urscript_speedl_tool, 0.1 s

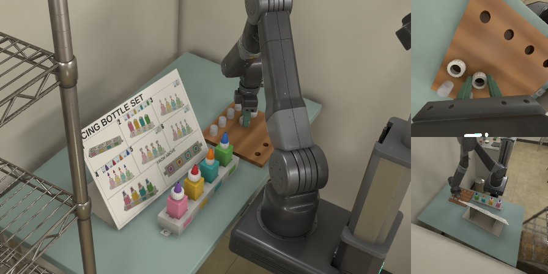R 209 1209 1499, 0 100 0, 8 0 -100, 34. Base. Camera 1242, 4 65 76, 100 -6 0

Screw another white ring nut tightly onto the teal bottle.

speedl(in_tool([-0.008, 0.008, -0.100, 0.05, 0.06, -0.09]), a=5)
rq_move(254)
set_base([0.000, 0.000, 0.00])
